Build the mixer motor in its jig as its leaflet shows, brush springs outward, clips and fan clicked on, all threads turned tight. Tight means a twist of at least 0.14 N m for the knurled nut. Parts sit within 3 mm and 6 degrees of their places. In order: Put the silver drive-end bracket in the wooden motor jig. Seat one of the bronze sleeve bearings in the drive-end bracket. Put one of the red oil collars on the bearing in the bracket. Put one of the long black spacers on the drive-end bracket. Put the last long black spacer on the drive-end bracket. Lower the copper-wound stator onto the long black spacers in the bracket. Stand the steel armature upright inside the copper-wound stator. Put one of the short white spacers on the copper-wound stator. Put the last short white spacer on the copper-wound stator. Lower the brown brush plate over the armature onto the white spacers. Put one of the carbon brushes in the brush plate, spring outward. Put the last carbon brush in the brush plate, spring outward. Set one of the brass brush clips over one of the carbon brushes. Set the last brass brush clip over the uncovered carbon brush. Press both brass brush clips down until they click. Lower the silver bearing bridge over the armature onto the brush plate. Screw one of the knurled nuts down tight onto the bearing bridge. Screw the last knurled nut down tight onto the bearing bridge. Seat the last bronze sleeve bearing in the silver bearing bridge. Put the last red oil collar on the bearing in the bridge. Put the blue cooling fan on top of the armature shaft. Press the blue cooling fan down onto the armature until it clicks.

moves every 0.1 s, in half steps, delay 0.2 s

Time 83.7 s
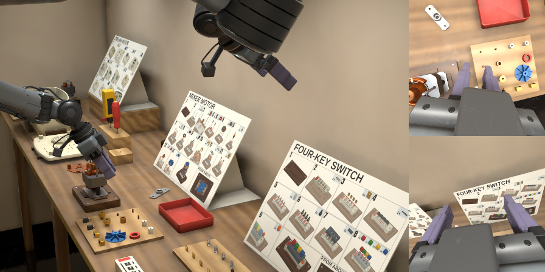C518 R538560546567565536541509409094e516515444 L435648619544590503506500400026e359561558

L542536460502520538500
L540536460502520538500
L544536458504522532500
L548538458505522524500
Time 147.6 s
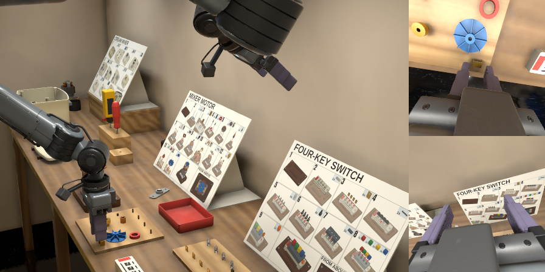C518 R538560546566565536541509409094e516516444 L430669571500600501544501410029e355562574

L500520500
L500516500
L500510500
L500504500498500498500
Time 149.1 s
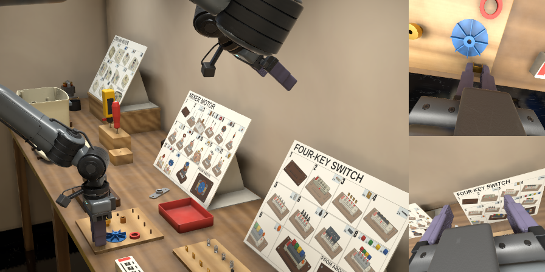C518 R538560546566565536541509409094e516516444 L430673571500600500544500410016e358563573

L493462522
L486458543502500502500
L481456565504498502500
L476458579
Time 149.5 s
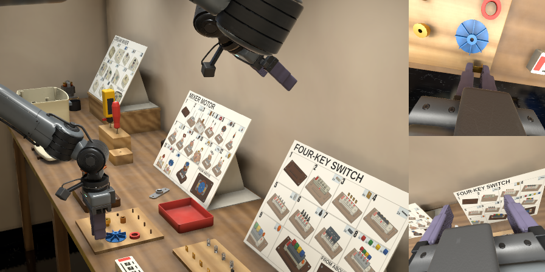C518 R538560546566565536541509409094e516516444 L429667575500600500544500410016e352562575

L472458587504498502500
L472458587
L474458587504500500500
L474458587504500502500
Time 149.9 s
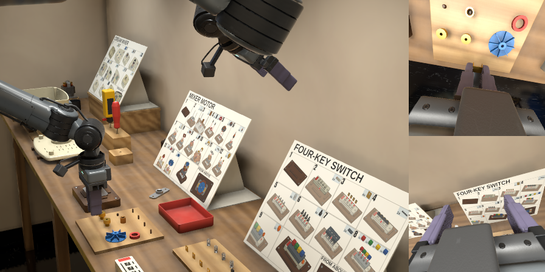C518 R538560546566565537541509409094e516516444 L424657592499600503545503411016e344560577

L474458587504498502500
L476456585
L474456587504498502500
L472458587
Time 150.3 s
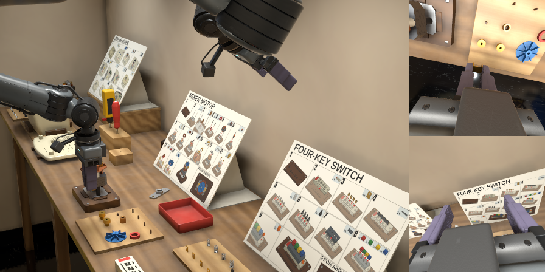C518 R538560546566565537541509409094e516516444 L418647611498600505546505411016e342559575

L474458587504500502500
L474460585504500502500
L476476583504498502500
L479500573504498502500
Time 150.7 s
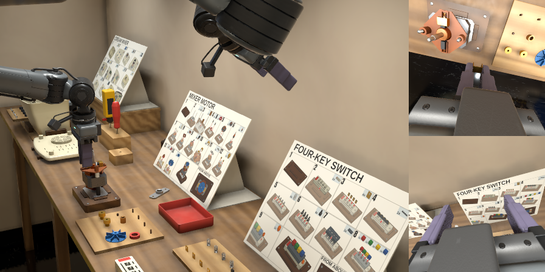C518 R538560546566565536541509409094e516516444 L412638631497600508546508412016e347560574

L488530545
L495552516
L498548500
L500530500
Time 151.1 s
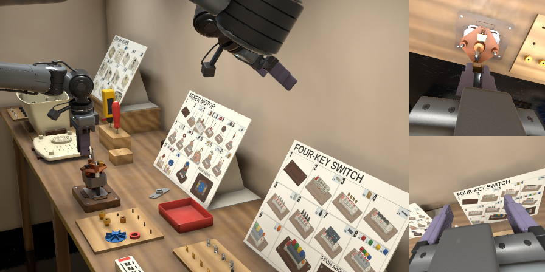C518 R538560546566565537541509409094e516516444 L408640643496599509547510412016e348561581

L500514500
L500506498
hold
hold
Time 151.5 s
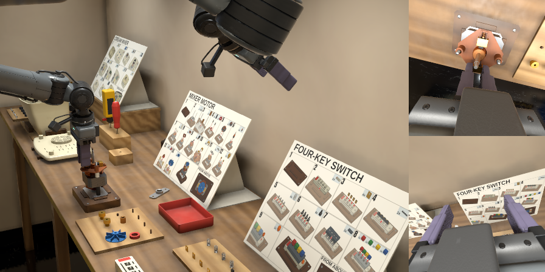C518 R538560546566565536541509409094e516516444 L408646643496599510547511412016e348560583

hold
L500502500500500502500
L500504500498502504500
L498504502
hold
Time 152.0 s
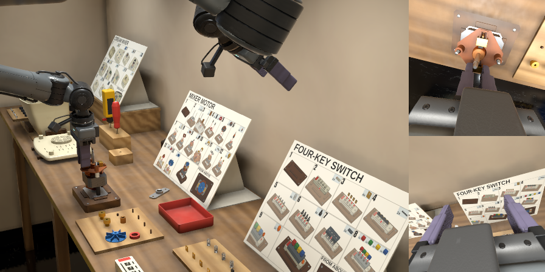C518 R538560546566565536541509409094e516516444 L408647643495599510546511412016e348560584

L498502502
L500502502
L500504502498500498500
L500504500494500496500
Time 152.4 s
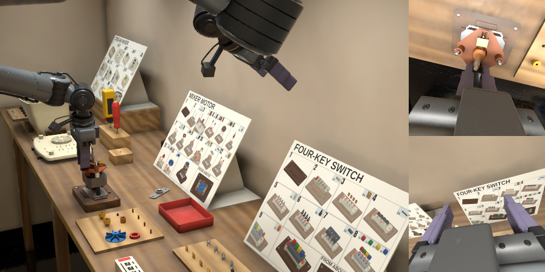C518 R538560546566565536541509409094e516516444 L407647644494599509546510412016e348560584

L500502500494500496500
L500502500494500498500
L500502500492500498500
L500502498492500498500
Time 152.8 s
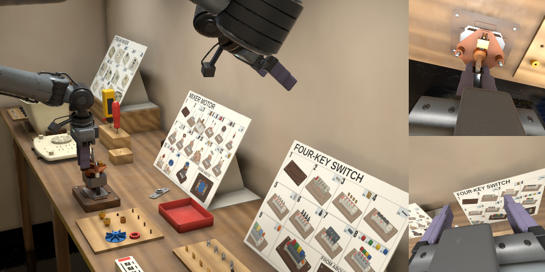C518 R538560546566565536541509409094e516516444 L407648644497600505546506411016e351561583

hold
hold
L500500500500500500510
L500500500500500500506
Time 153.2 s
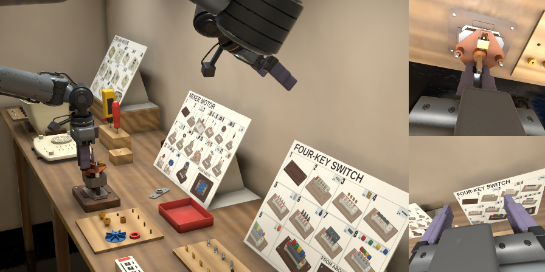C518 R538560546566565536541509409094e516516444 L407648644498600501546502411016e353562582

hold
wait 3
L500498500
L500486500
L500470500500498500500
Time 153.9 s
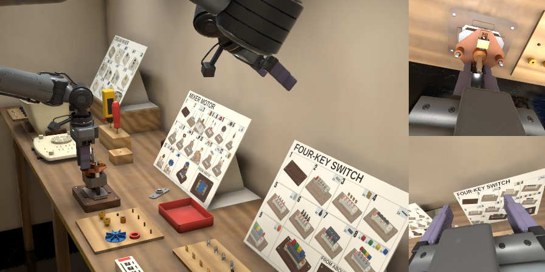C518 R538560546566565536541509409094e516516444 L407648644498600501546502411022e354562582

L502452500500494500500
L502440502500486500500
L504444502500468500500
L506456502500452500512
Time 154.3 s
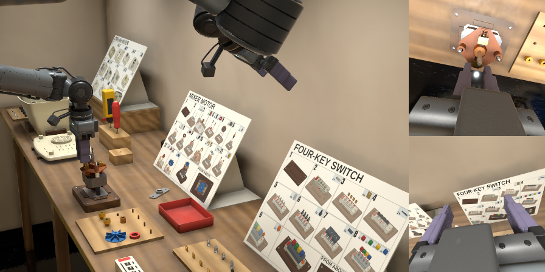C518 R538560546566565536541509409094e516516444 L408640644498600502549502413022e357562576

L508474504498440500500
L510492504498436500500
L510500504500434500500
L510502504502432500500
